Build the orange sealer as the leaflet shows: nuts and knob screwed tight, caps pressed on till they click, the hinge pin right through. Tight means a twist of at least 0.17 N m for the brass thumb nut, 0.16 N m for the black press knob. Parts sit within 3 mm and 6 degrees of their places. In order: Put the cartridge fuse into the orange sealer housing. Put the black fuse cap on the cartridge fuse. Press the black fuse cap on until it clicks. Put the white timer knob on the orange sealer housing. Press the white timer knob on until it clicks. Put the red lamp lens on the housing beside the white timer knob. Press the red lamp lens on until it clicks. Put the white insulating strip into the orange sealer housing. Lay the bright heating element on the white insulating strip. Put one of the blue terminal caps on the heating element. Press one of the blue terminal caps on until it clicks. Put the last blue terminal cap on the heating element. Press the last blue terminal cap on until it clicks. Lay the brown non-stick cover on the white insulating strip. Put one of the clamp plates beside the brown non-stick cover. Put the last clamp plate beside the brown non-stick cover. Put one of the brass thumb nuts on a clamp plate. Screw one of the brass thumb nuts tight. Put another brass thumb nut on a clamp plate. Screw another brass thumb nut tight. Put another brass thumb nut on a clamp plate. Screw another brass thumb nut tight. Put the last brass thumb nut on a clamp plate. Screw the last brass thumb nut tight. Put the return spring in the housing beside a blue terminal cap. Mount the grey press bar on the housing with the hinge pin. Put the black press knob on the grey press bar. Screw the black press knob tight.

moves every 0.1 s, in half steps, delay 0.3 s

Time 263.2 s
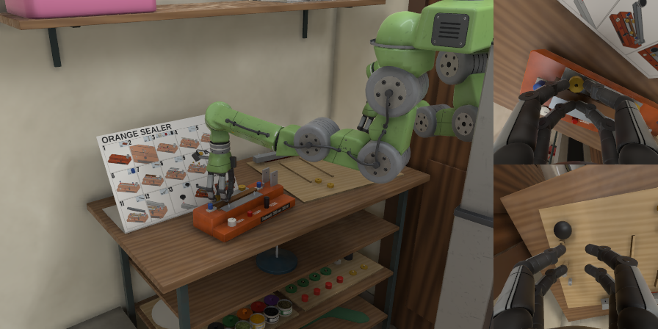C523 R617644659500600500407500464028t518478646i518522646m482522647r482478647e643606591 L479657566500600500545500589018t519517647i518483647m482494645r482506645e544596524

hold
L503496498501500502500
hold
L503496498500500500500
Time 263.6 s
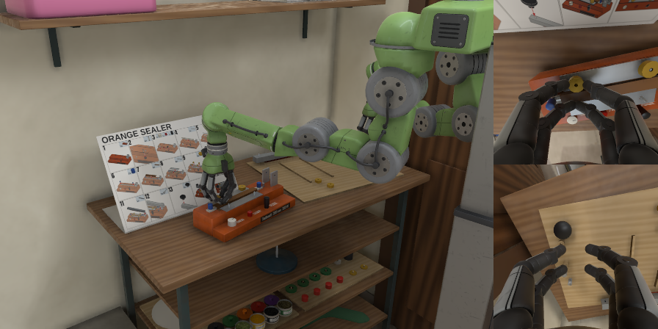C523 R616644659500600500407500464028t518478646i518522646m482522647r482478647e643606590 L477657564500600500585500552018t519517646i518483647m482494645r482506645e543596523

hold
hold
L503496498500496500500t500492497i501510496m500508496r500492496
L503494498500492500500t500497499i500503499m500503499r500497499
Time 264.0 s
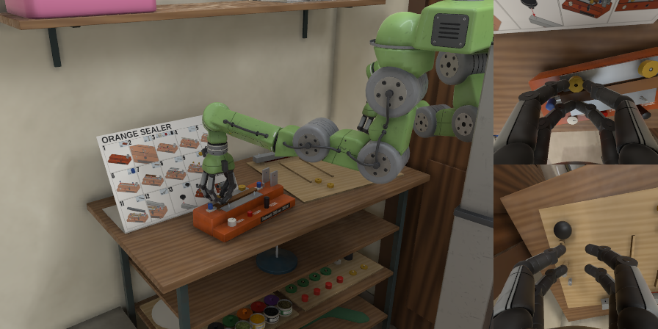C523 R617644659500600500407500464028t518478646i518522646m482522647r482478647e643606590 L477657564500600500585500552018t519517646i518483647m482494645r482506645e543596523

L503486500501490502500t500501500i500499500m500499500r500501500
L503480500501482502500t500501500i500499500m500499500r500501500
L505484506500444500500t500502500i500498500m500498500r500502500
L507492512500404500500t500505500i500495500m500492500r500508500
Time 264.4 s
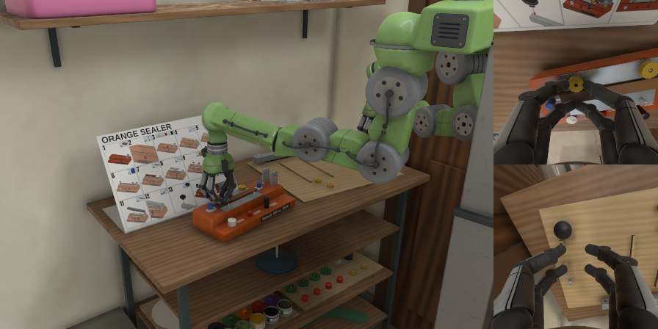C523 R617644659500600500407500464028t518478646i518522646m482522647r482478647e643606590 L477657564500600500584500554019t519517647i518482647m482494646r482506646e543596523

L507496515500382500500t500503500i500497500m500488500r500512500
L507500515500376500500t499500500i500499500m500489501r500511501
L503500513500374500500t500498500i500501500
L500498513500376500500
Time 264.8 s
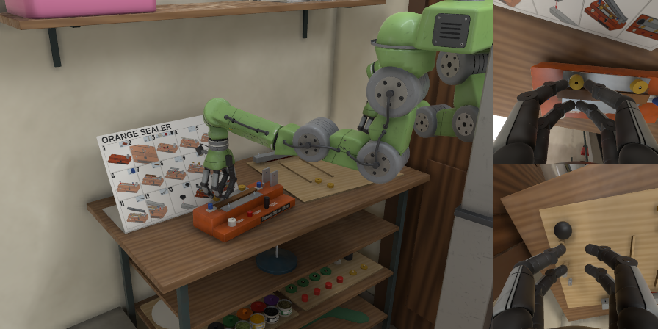C523 R617644659500600500407500464028t518478646i518522646m482522647r482478647e643606591 L478654565500600500558500582024t519520647i518480647m482491646r482509646e543597524

L497498512500376500500
L494500512500376500500
L490498510500376500500
L488498507500376500500
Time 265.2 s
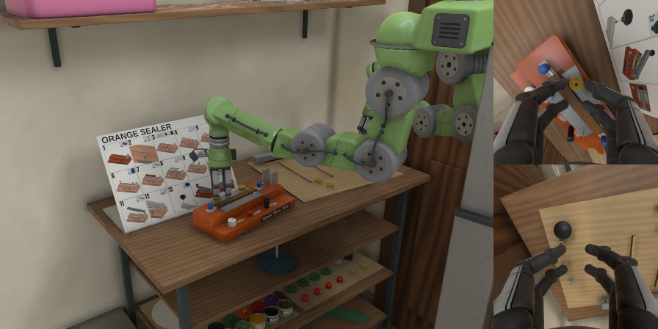C523 R617644659500600500407500464028t518478646i518522646m482522647r482478647e643606591 L478654569500600500473500596025t519520647i518479647m482481647r482519647e542601526

L487498503500376500500
L487498500501376502500
L488498497501376502500
L487500493500376500500
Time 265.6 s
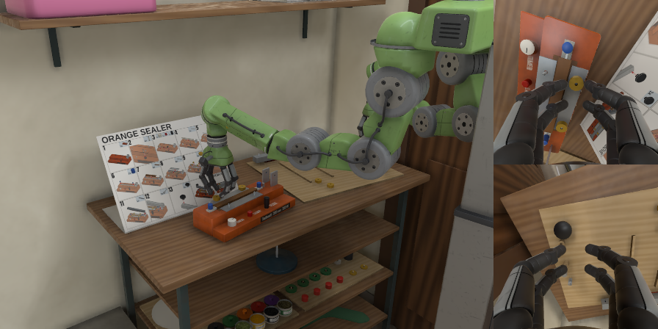C523 R617644659500600500407500464028t518478646i518522646m482522647r482478647e643606591 L476654571500600500408501539024t519520647i518480647m482480647r482520647e539604528

L488500489500376500500
L490498487500376500500
L494498487500376500500
L496498485500376500500
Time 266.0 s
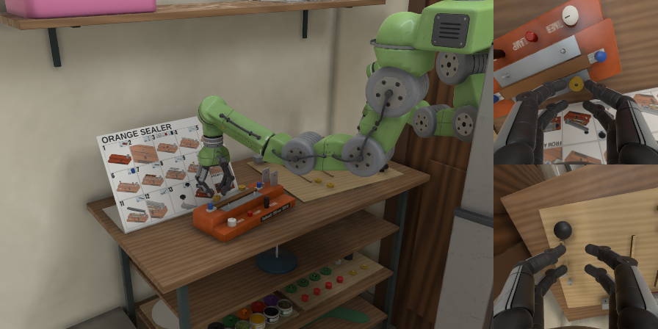C523 R617644659500600500407500464028t518478646i518522646m482522647r482478647e643606590 L473654571500600500412500453024t519520647i518480647m482480647r482520647e536608529

L500498484500378500500
L502498483500378500500
L506500482500376500500
L509498485500376500500
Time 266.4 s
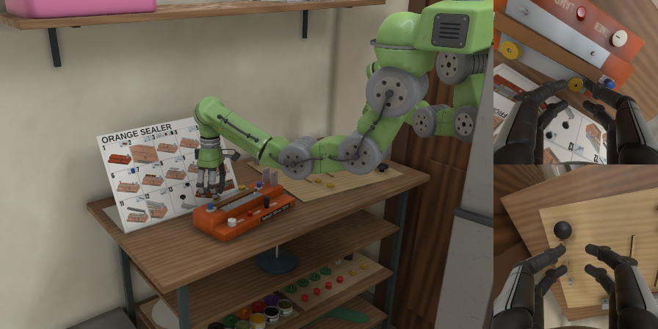C523 R617644659500600500407500464028t518478646i518522646m482522647r482478647e643606591 L472654568500600500481500402024t519520647i518480647m482480647r482520647e535611529

L511498488500376500500e505510496
L514498492500376500500
L517502492500376500500
L516504495500384500500
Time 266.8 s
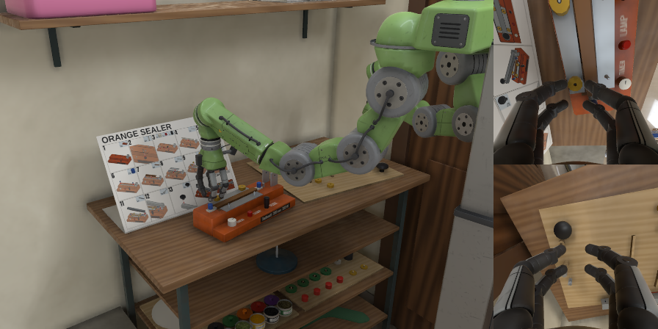C523 R617644659500600500407500464028t518478646i518522646m482522647r482478647e643606591 L472654565500600500565500424024t519520647i518480647m482480647r482520647e535615527

L510502497500426500500
hold
L502498499
hold
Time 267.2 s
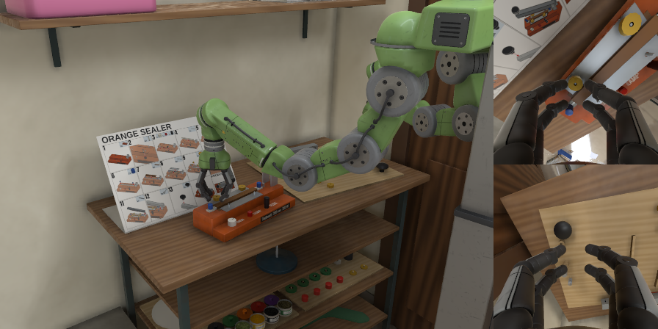C523 R617644659500600500407500464028t518478646i518522646m482522647r482478647e643606590 L475654564500600500600500501024t519520647i518480647m482480647r482520647e537618526

Lt500497500i500503500m500503500r500497500
L502500499500504500500t500495500i500505500m500505500r500495500
L502500499500508500500i500505500m500505500r500495500
L502502499500510500500t500498499i500503499m500503499r500497499
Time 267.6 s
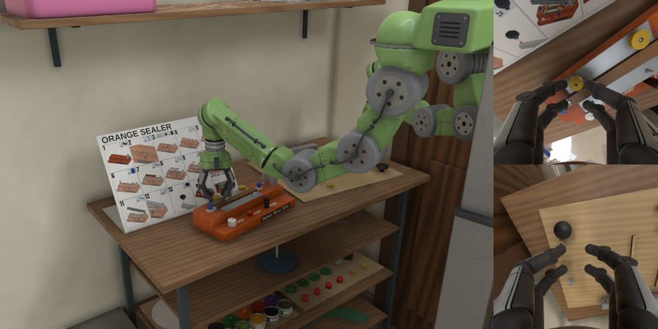C523 R617644659500600500407500464028t518478646i518522646m482522647r482478647e643606591 L475654564500600500599500513024t519520647i518480647m482480647r482520647e537619527

L500502497500510500500t500495498i500508497m500508497r500492497
L499506498500510500500t500499499i500502499m500502499r500498499
L499508498500516500500t500496499i500506498m500506498r500494498
L497508500500554500500t500495499i500508498m500507498r500493498
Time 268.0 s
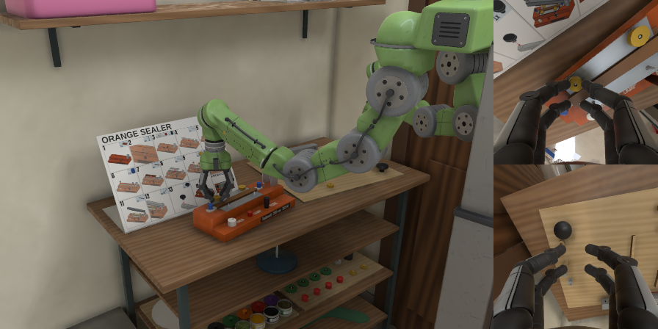C523 R617644659500600500407500464028t518478646i518522646m482522647r482478647e643606590 L475655564500600500600500508015t519515646i518484646m482485646r482515646e537619527

L493508501500596500500t500494498i500510497m500508497r500492497
L490508503499620498500t500494498i500511496m500507497r500493497
L489508506499624498500
L492508509499624498500m500504498r500496498
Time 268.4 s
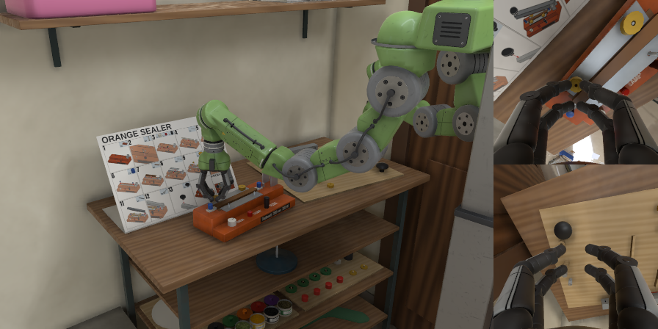C523 R617644659500600500407500464028t518478646i518522646m482522647r482478647e643606591 L474655564499600500598501480010t519512645i518486645m482492644r482508644e537619527

L496508511500624500500r500496499
L499508511498626501500
L503508513498626501500
L506508511500624500500
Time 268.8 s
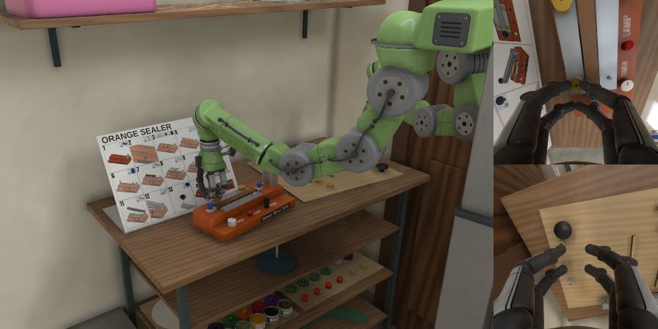C523 R617644659500600500407500464028t518478646i518522646m482522647r482478647e643606591 L472655566500600500548500412009t519512645i518487645m482494643r482506643e535615528

L509508511500624500500
L510508510500624500500i500510497m500503499r500497499
L513508507500626500500t499496499i500509497
L517508505500626500500r500498499
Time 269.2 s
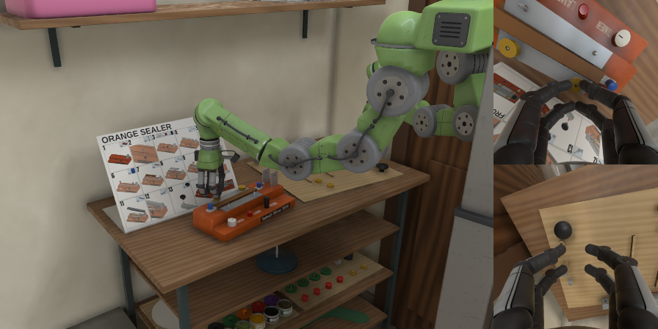C523 R617644659500600500407500464028t518478646i518522646m482522647r482478647e643606591 L472655569500600500462500407009t519512645i518487645m482494643r482506644e535612529

L517508502500624500500m500502499
L517508499500624500500t500497499i500507498m500501500r500499499
L516508495500624500500
L517508492502626499500t500498499i500506498m500500501r500501500
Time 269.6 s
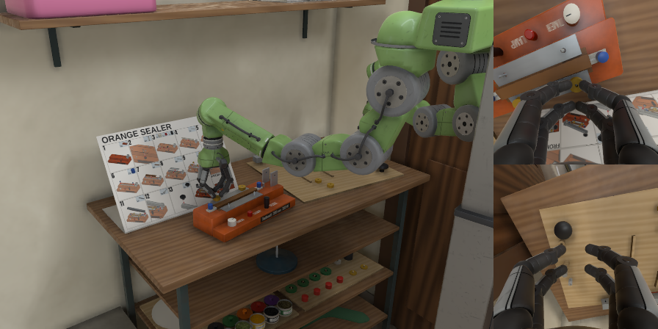C523 R617644659500600500407500464028t518478646i518522646m482522647r482478647e643606591 L474655571500600500404500471009t519512645i518487645m482493644r482507644e536609530

L514508489502626499500
L513508487502624499500
L510508484500624500500t500497499i500507497m500502498r500498499
L508508484499624498500t500496499i500509497m500504498r500496499
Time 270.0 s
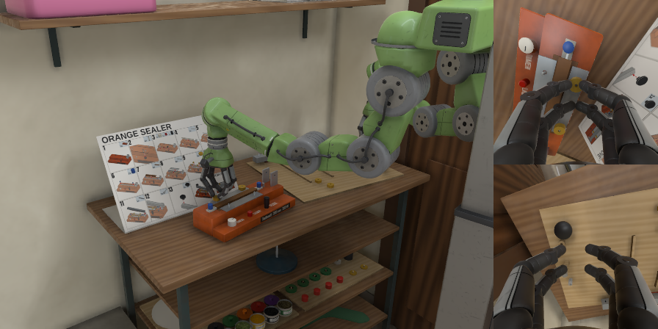C523 R617644659500600500407500464028t518478646i518522646m482522647r482478647e643606591 L477655571500600500417500556009t519512645i518487645m482493644r482507644e539607528

L505508483499626498500t500495498i500510497r500495498
L499508483500626497500t500494498i500511496m500505498r500495498
L498508484500626497500
L495508484499624498500t499495499i500510497m500504498
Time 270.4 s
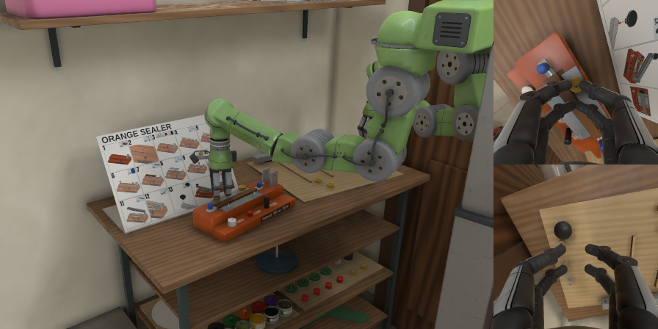C523 R617644659500600500407500464028t518478646i518522646m482522647r482478647e643606591 L479655568499600500490500600009t519512645i518487645m482493644r482507644e542605526

L493508488499616498500m500503499r500497499
Re500502500 L495508491499576498500t499496499i500509497m500502499r500498499e498478497
L501508494t500497499i500507498m500501500r500499500
L503508498499506498500t500499500i500505499m500499501r500501501
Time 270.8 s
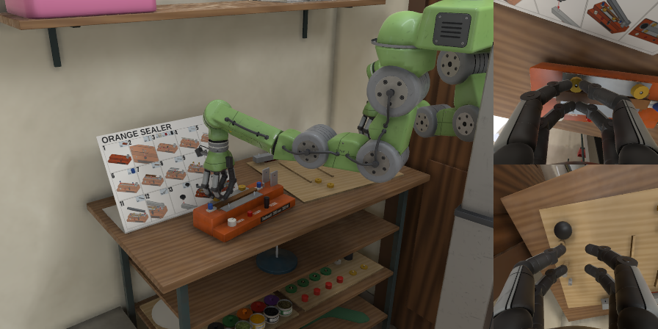C523 R617644659500600500407500464028t518478646i518522646m482522647r482478647e643606591 L477655565499600500571501571009t519512645i518487645m482494644r482506644e543601524

Lt501500500i500503499m500497501r500503501
L503506498499492498500t500501500i500502499r500503501
L508498501499454498500i500501500m500496501r500504501
L512490506499410498500t500503501i500499500m500495501r500505501
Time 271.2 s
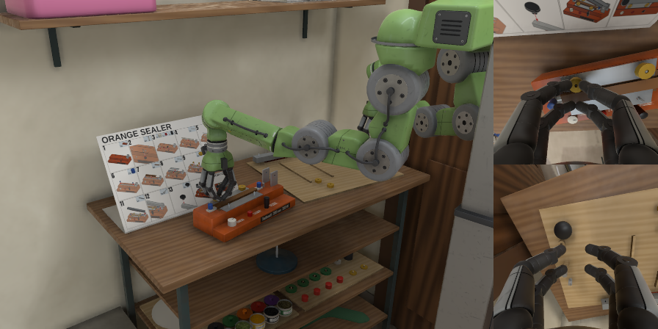C523 R617644659500600500407500464028t518478646i518522646m482522647r482478647e643606591 L477655565499600500585500552009t518512645i518487646m482493645r482507644e542598524

L510490510500388500500t500503502i500498501m500494502r500506502
L509492511500384500500t500503501i500498501m500495501
L507496512500384500500
L503498513500384500500
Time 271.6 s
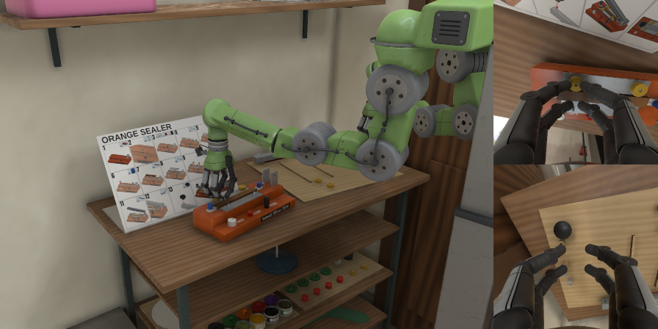C523 R616644659500600500407500464028t518478646i518522646m482522647r482478647e643606591 L478654566500600500556500583011t519513646i518486646m482488646r482512645e543599524

L497500512500384500500
L494500512500384500500
L493498511500382500500
L491498507500382500500
